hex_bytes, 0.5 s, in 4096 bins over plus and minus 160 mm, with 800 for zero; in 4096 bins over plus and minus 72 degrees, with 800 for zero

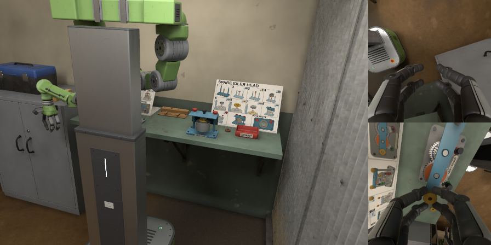R -388 481 1564, -13 99 0, 4 0 -100, 5, tips 19 -10 146, 18 11 146, -18 13 147, -18 -11 146. L -766 638 1407, 0 100 0, -80 0 59, 24, tips 19 20 146, 18 -20 147, -18 -20 147, -18 19 147. Base. Camera 626, 2 37 93, 100 -4 0

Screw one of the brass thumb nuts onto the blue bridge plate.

7B78F87CA80368D7FDFF67F47FF8028007A88058007EE8018008498067FA7FE7FE800800800D08800800800800800800800800800800800800800800800
